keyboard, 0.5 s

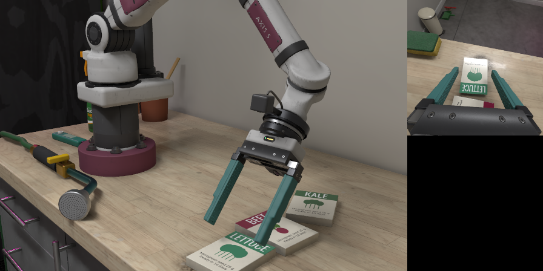R 43 295 589, -46 75 -48, -72 0 70, 80. Camera 1258, 0 27 96, 100 1 0

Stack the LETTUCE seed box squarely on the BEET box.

> a4 f22 s2
